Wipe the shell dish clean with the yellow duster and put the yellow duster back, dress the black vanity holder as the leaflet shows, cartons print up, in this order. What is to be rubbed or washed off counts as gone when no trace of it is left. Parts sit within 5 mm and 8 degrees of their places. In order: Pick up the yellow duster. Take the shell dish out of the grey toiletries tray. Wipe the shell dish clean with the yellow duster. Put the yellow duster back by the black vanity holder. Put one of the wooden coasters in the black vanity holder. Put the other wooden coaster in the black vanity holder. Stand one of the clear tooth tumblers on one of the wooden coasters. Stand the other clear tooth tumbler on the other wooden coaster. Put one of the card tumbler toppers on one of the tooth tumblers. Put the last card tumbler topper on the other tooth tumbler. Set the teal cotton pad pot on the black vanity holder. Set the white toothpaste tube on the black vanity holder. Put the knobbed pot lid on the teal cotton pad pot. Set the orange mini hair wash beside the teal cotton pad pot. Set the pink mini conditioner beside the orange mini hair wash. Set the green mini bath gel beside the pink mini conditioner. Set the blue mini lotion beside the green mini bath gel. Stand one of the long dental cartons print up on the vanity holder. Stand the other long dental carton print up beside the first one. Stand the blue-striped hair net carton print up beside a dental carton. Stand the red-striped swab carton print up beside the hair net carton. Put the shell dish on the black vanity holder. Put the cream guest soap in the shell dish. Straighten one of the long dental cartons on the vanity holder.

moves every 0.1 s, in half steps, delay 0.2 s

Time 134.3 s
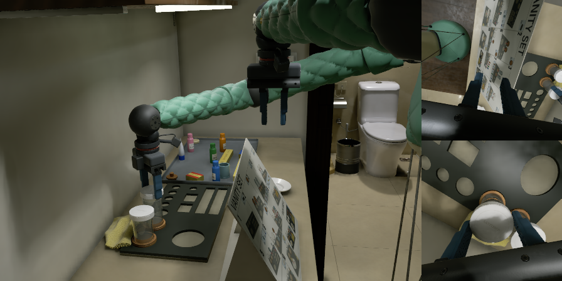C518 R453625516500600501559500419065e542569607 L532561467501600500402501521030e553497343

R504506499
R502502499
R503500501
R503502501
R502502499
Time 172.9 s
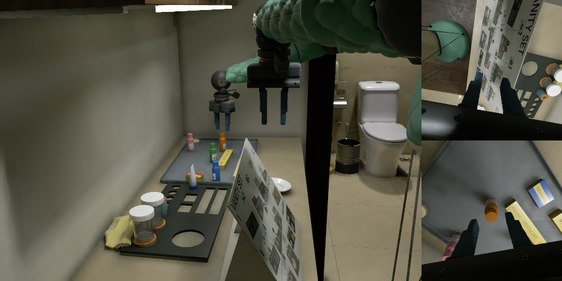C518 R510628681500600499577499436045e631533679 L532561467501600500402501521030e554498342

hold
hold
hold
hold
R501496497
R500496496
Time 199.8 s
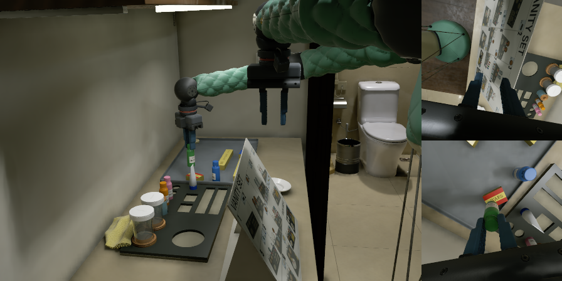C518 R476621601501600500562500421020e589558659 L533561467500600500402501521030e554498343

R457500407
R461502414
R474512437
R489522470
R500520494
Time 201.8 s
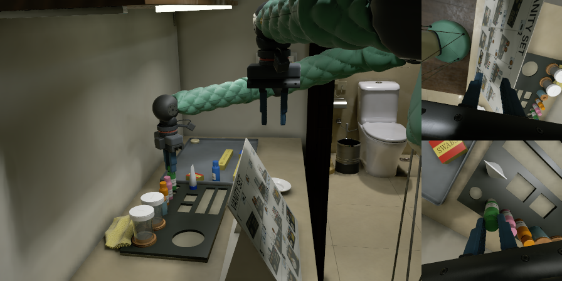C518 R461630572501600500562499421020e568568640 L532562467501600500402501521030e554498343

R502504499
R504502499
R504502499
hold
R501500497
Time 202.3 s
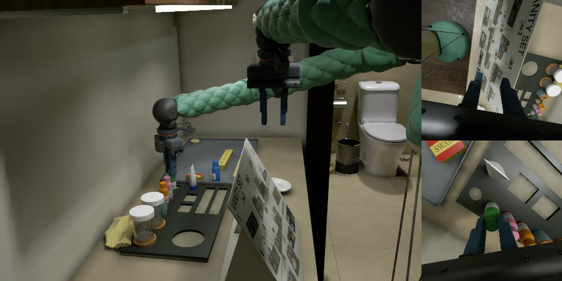C518 R461632572501600500562499421020e568569640 L532562467501600500402501521030e554498343

R501502497
R503504497
R504504499
R504504499
R502502499
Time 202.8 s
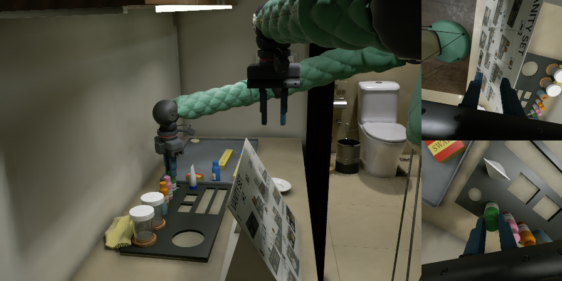C518 R461634572501600500562499421020e568569640 L532562467501600500402501521030e554498343

hold
R501502497
hold
R502496499
hold
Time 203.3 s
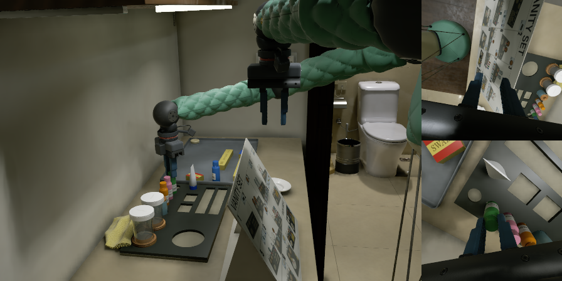C518 R461634572501600500562499421020e568570640 L533561467500600500402501521030e554498343

hold
hold
hold
hold
R503498497500500500513
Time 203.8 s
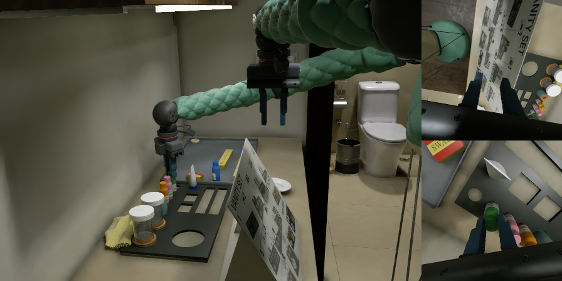C518 R461634572501600500562499421020e568570640 L532562467501600500402501521030e554498343

hold
hold
hold
R502492499
R502482499
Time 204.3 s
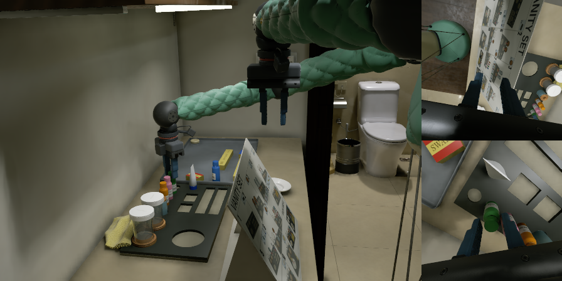C518 R461635572501600500562499421033e568570640 L532562467501600500402501521030e554498343

R506466500500498500500
R514448503500494500500
R526440512501490502503
R546454525501480502500
R563474538500472500505
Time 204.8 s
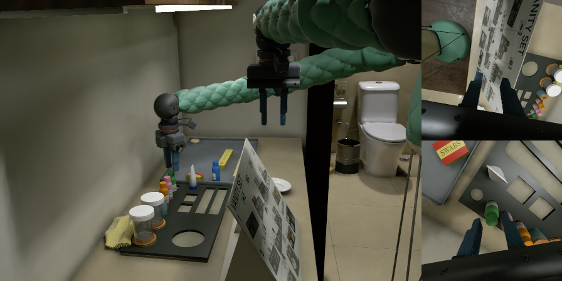C518 R464625573500600500565500424033e571566643 L532562467501600500402501521030e554498343

R574486543500468500500
R573494541500466500503
R574498543499466498500
R573496541499468498500e550478537
R573496541500468500500e552474536
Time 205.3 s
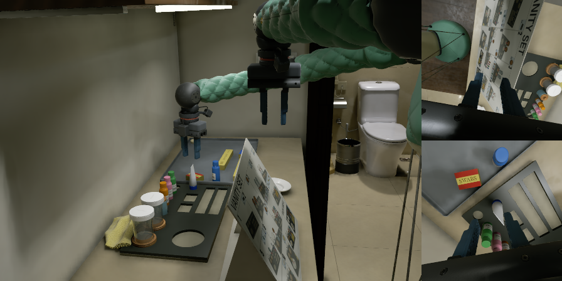C518 R481622584500600500583500444041e584561655 L533561467500600500402501521030e554498343

R570502540500468500504e551476532
R559514533500474500500e541484523
R547524527500480500500
R524526512500490500500
R507522502
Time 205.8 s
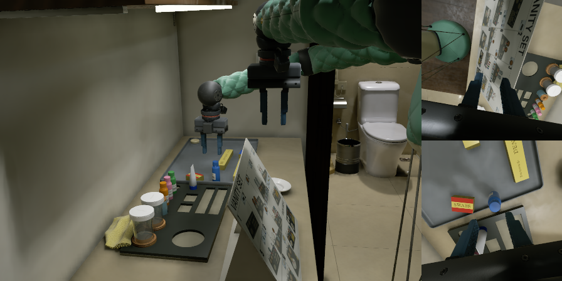C518 R498624595499600500595501469045e601553667 L533561467500600500402501521030e554498343

hold
R503500497
R504496499
hold
R504498499500498500497
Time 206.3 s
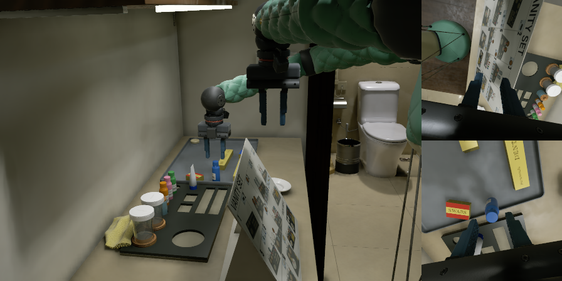C518 R500629596500600500596500472045e603553668 L532562467501600500402501521030e554498343

R504504499500498500497
R503514497
R503522497502500499492
R501524497
R501516497500500500495
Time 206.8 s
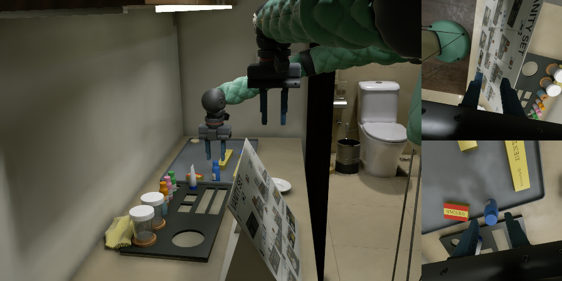C518 R500631596500600500596500473034e603554668 L533562467500600500402501521030e554498343

R504510499
R504502499
hold
R501496497500500500492
hold
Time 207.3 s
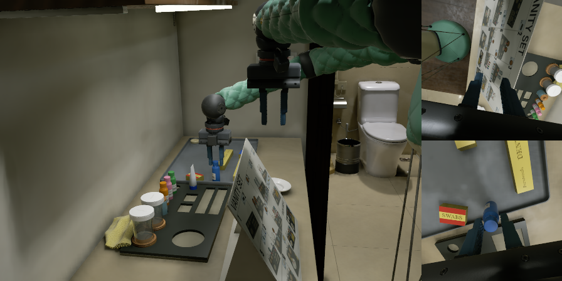C518 R500635596500600500596500473029e603556667 L533562467501600500402501521030e554498343

R501496497500500500492
hold
R504496499500500500492
R504486499
R502472499
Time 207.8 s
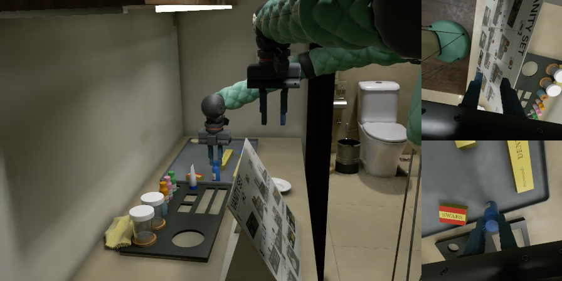C518 R500635596501600500596500473020e603556667 L532562467501600500402501521030e554498343

R502450499
R501426497500502500500
R499416496500512500500
R493418494500522500500
R488434492500530500500
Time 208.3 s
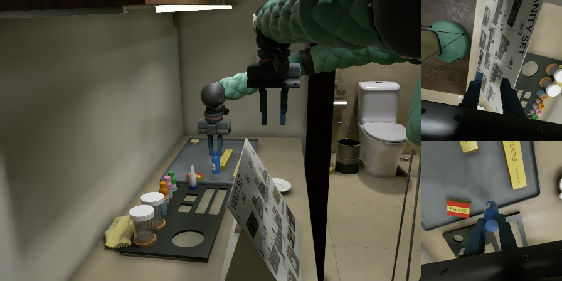C518 R500623596500600500596500471020e603553668 L532562467501600500402501521030e554498343

R486452492500536500500
R487466494500538500500e475498490
R487470494500538500500e474502488
R489476493500536500500e473512485
R488480492500536500500e474508486
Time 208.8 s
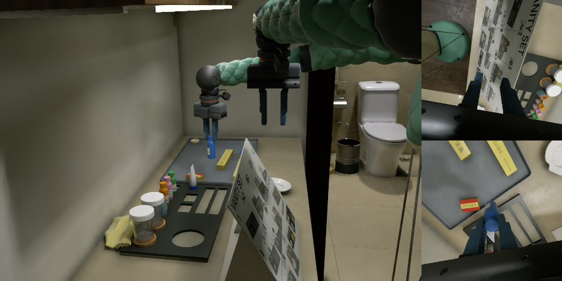C518 R496610595500600500582500443020e601550668 L532562467501600500402501521030e554498343

R486482492501536502500e473512485
R486482492501536502500e473512485
R489486493500536500500
R489488493500536500500
R486490492500538500500
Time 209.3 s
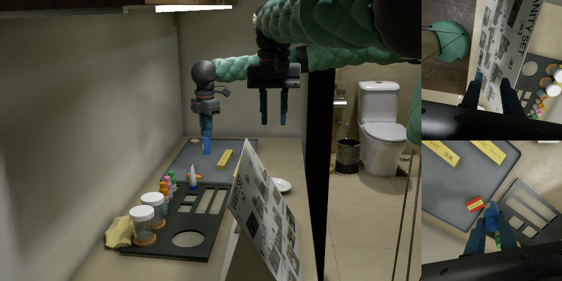C518 R492605593500600500558500418020e597550666 L533562467501600500402501521030e554498343

R486490492500536500500
R488490492500536500500
R489492493500536500500
R487492494501538502500
R487492494501538502500
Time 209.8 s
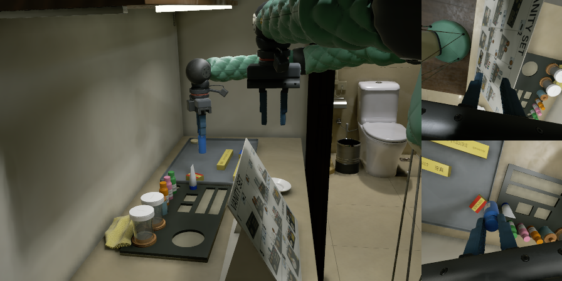C518 R488604591500600499526499403020e594552664 L532562467501600500402501521030e554498343

R488494492500536500500
R488494492500536500500
R488496492500536500500
R489496493500536500500
R489496493500536500500e474508482
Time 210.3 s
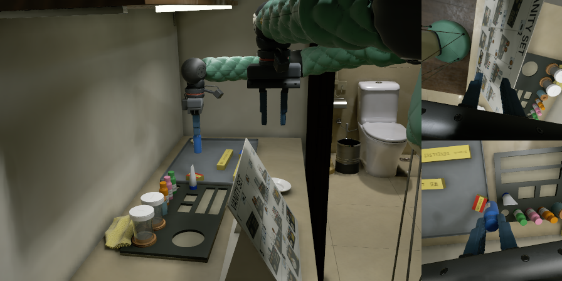C518 R484603590500600500490500401020e590554661 L532562467500600500402501521030e554498343

R486494492500538500500
R486494492501536502500
R489498493503536501500
R489498493500536500500
R486498492500536500500
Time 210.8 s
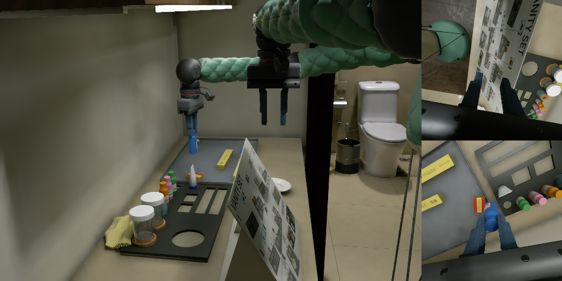C518 R480603589500600500456500410020e587556659 L532562467501600500402501521030e554498343

R486498492500536500500
R489498493500536500500
R489500493501536502500
R489500493501536502500
R489500493500536500500e476510481
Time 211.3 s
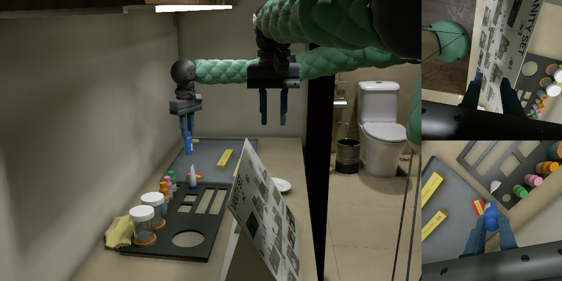C518 R476604587500600500428500431020e583558656 L532562467501600500402501521030e554498343

R486502492500536500500e473508480
R486504492500536500500
R489504493500536500500
R489504493501536502500
R488506492501536502500
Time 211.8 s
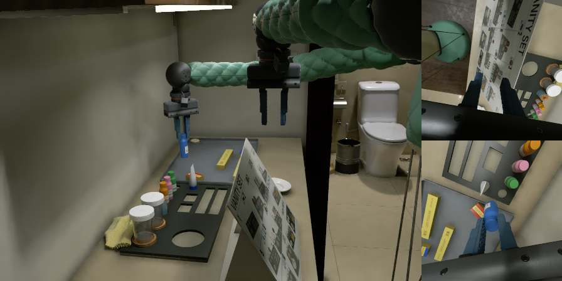C518 R472605586500600500408500460020e580560653 L532562467501600500402501521030e554498343

R486510492500536500500
R487512494500536500500
R488516492500538500500
R488520492500536500500
R487526494501534502500
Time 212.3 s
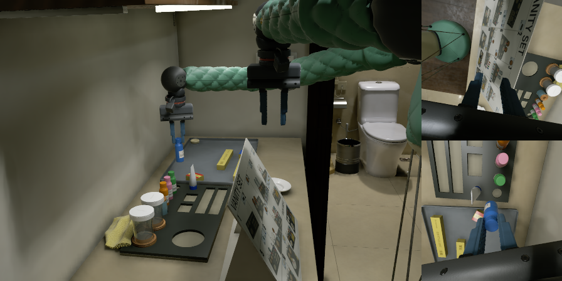C518 R468609584500600500400500495020e577564650 L532562467500600500402501521030e554498343

R489534493501534502500
R493542494500528500500e483522477
R494546496500518500500
R497542497501510502500
R501534497
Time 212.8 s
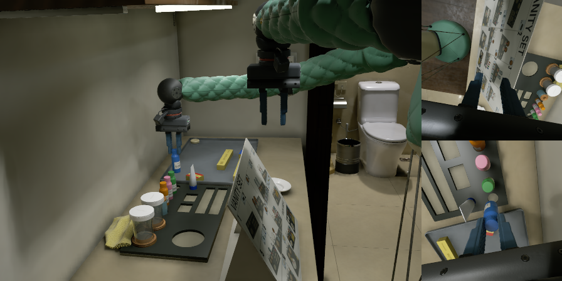C518 R464619583500600500403500524020e575569646 L532562467501600500402501521030e554498343

R504518499
R504504499500500500500
hold
hold
R501496497
R501502497
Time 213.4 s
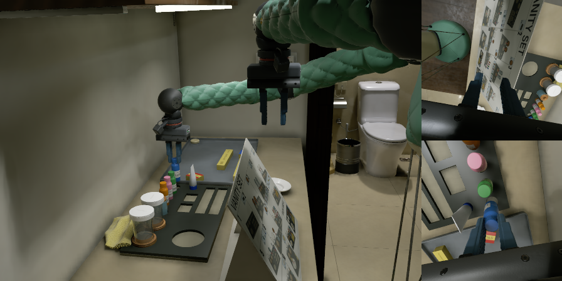C518 R464626583500600500404500527020e576572645 L533562467500600500402501521030e554498343

R501506497
R501506497
R501506497501500502500
R501508497
R501506497
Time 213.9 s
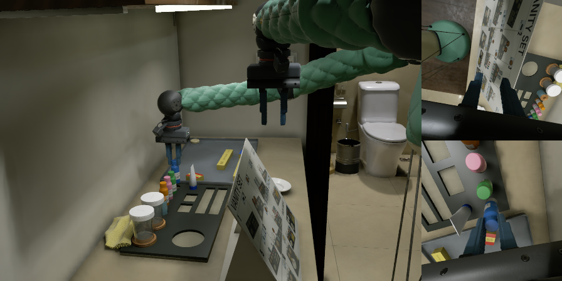C518 R464628583500600500404500527020e576573644 L532562467501600500402501521030e554498343

R504506499
R504506499
R502506499
R501502497
R504500499
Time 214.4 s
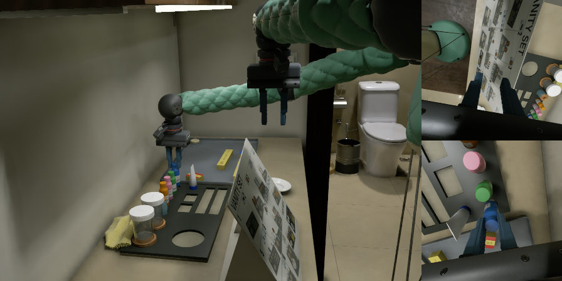C518 R464632583499600500404499527020e576574644 L532562467500600500402501521030e554498343

R504500499
R502500499
R501500497
R501502497
R502504499
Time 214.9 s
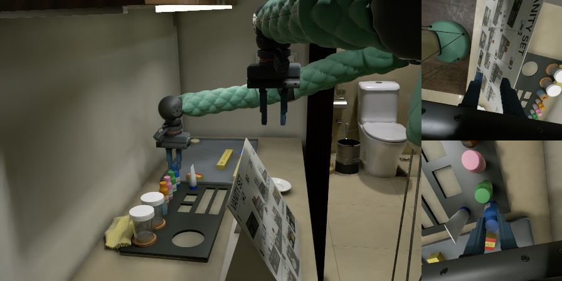C518 R464633583499600500404499527020e576575644 L532562467501600500402501521030e554498343

R502504499
R504502499
R503500497
R503502497
hold
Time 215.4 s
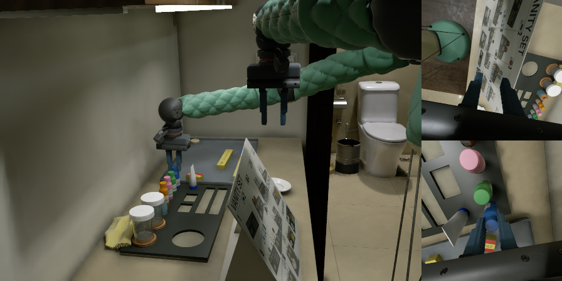C518 R464634583499600500404499527020e576576644 L532562467501600500402501521030e554498343

R501496497500500500500
hold
R502496499
hold
hold
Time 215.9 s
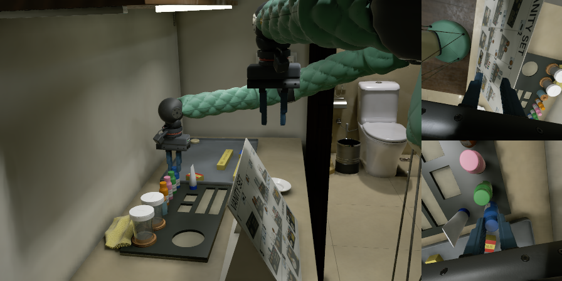C518 R463634583499600500404499527020e576576643 L532562467501600500402501521030e554498343

hold
R504496499500500500513
hold
hold
hold
hold
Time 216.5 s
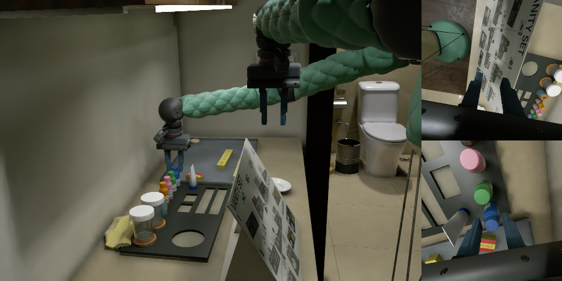C518 R464634583499600500404499527033e576576644 L532562467501600500402501521030e554498343

R501490497
R501478497
R501458491500498500500
R499440481500492500505
R497444463500482500500
R493464447500472500509
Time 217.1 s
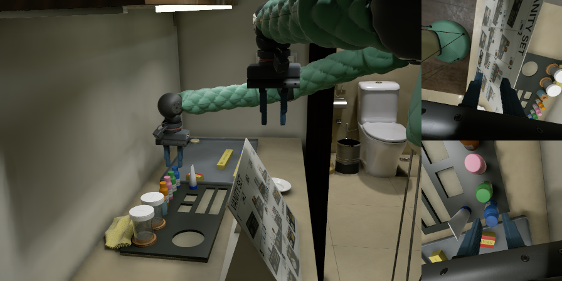C518 R463628582499600500403499526033e576574644 L532562467501600500402501521030e554498343

R488482438502468499500
R488492434501466497500
R490502440499468498500e459504458
R491510448500472500500
R497518463500480500500
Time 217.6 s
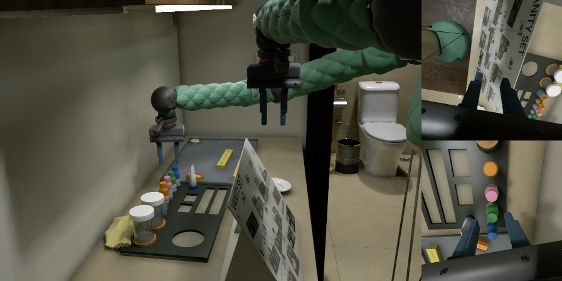C518 R460622567500600500400500498042e568574637 L532562467501600500402501521030e554498343

R500522483500492500503
R503516497
R503506497
hold
hold
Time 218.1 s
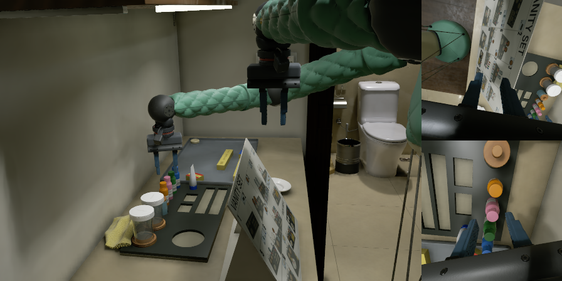C518 R459627561500600500401500486045e564575633 L533562467500600500402501521030e553498343

hold
hold
hold
R502504499500500500497
R503512501
R502522499
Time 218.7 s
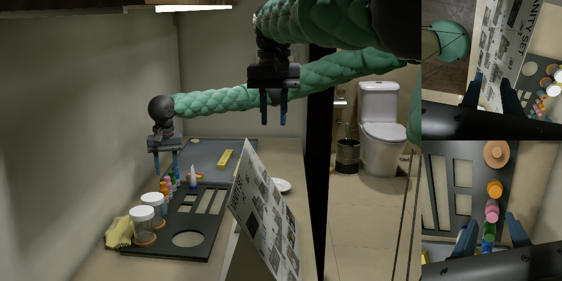C518 R459628561500600500401500486045e564575633 L532562467501600500402501521030e554498343

R502524499501498502492
R501518497
R501510497500500500495
R501504497
hold
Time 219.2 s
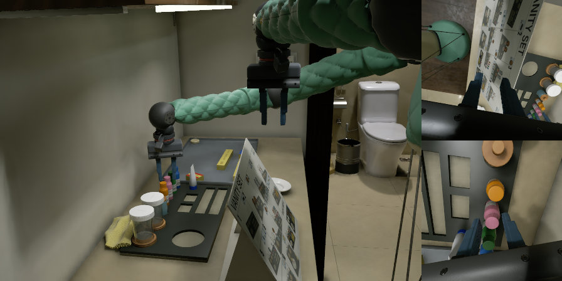C518 R459633561500600500401500486034e565578632 L532562467501600500402501521030e553498343

hold
R504496499500500500492
hold
R502496499500500500492
hold
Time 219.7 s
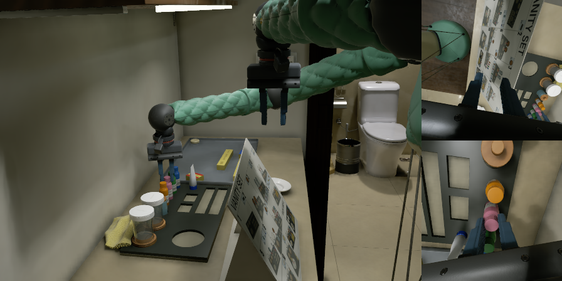C518 R459634561500600500401500486021e565578632 L532562467501600500402501521030e554498343

hold
R503496497501492502500
R503496497501484502492
R502496499500478500500
R502496499500474500500
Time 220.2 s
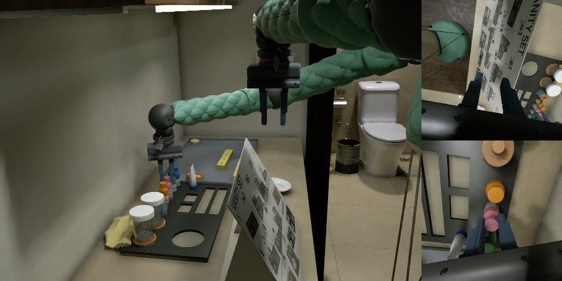C518 R459634561500600500401500483020e565578632 L532562467501600500402501521030e553498343

R502496499500474500500
R502496499500474500500e486494490
R501496497500476500500
R503496497500482500500
R503496497501490502500
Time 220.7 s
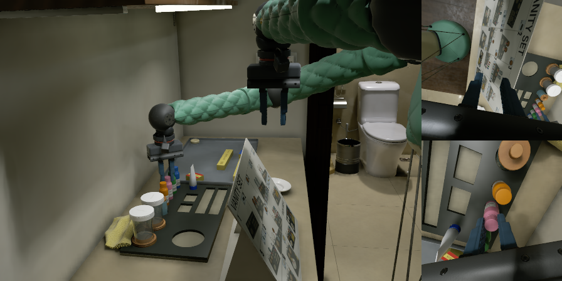C518 R459634561500600500408500461020e565576632 L532562467501600500402501521030e554498343

hold
hold
R502496499500500500513
hold
hold
hold
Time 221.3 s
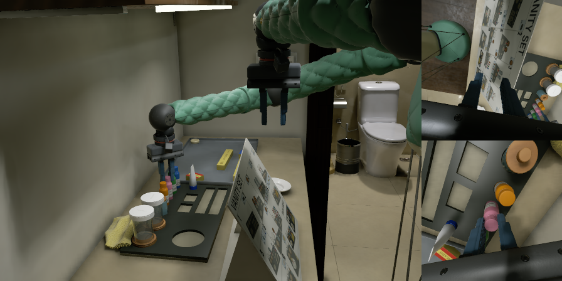C518 R459634561500600500412500453020e564576633 L532562467500600500402501521030e554498343

R503494497
R503484497
R504468500
R516448509500504500500
R534438522500510500503
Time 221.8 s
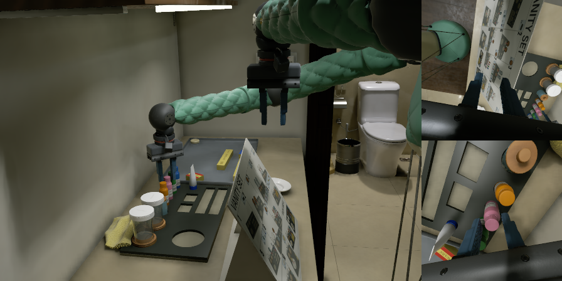C518 R459633561500600500412500453033e564575633 L532562467501600500402501521030e554498343

R556454541500518500500e532482539
R576480555500522500506e552484553
R585494562500526500500
R586500564499526498500
R585500562499526498500
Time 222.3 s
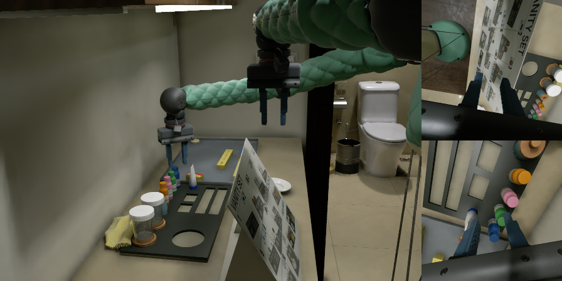C518 R470623570499600500407499464039e574570644 L533562467501600500402501521030e553498343

R585500560500526500504
R587500561500526500500
R585500560499526498503
R585498562501526497500
R585500560499526498500e571454542
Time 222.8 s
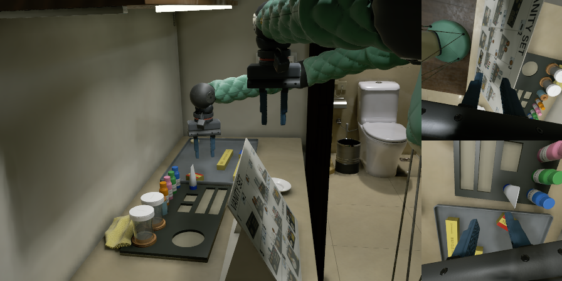C518 R493623587499600500401499488043e597564662 L532562467501600500402501521030e554498343

R583508561500526500500e572452537
R577516557500524500503e565452531
R564534544499518498500e546468519
R552552536499516498500e531488510
R531562520500510500500
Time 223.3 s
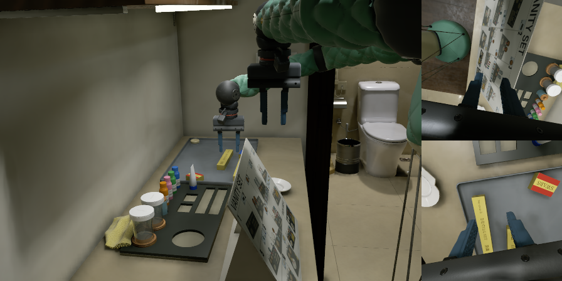C518 R517627606499600500401499514049e622547675 L533561467500600500402501521030e554498343

R517562511
R510552503500502500500
R504532500
R504514499
R504500499
